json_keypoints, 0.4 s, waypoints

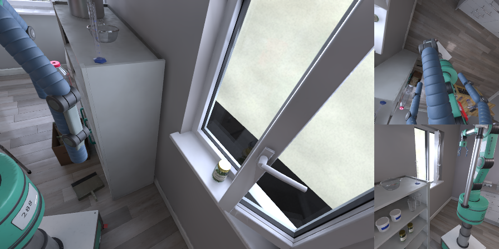R 439 -201 1625, 0 0 -100, 0 -100 0, 128. Camera 563 -367 1803, 26 69 -68, 97 -19 18
{"arm": {"points": [439.5, -200.6, 1745.5, 439.5, -126.6, 1625.5, 439.5, -274.6, 1625.5]}}

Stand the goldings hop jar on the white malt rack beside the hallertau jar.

{"arm": {"points": [449.3, -191.8, 1723.9, 458.9, -120.0, 1603.0, 451.1, -267.8, 1605.1]}}
